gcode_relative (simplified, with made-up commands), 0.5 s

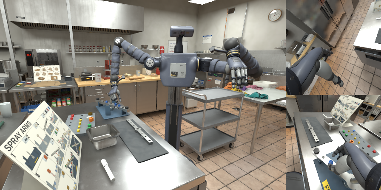R 227 -465 1010, 8 42 -90, 98 -21 -1, 16, tips 15 25 124, 15 69 126, 7 44 71, -10 41 62, -22 40 56. L 563 237 1246, 0 0 -100, -100 0 0, 96, tips 15 12 123, 21 -106 124, 4 -106 125, -13 -107 122, -28 -104 102. Base. Camera 1398 -80 1392, -95 -15 -26, -16 99 1

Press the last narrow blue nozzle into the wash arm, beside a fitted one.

T1 G91 G1 X0.1 Y0.2 Z17.7 A-0.2 B-0.3 C0.3 S15.7
T1 M100 (middle) 0.0 0.0 1.4
T1 M100 (ring) 0.1 -0.8 2.4
T1 M100 (little) 0.2 -0.5 3.7
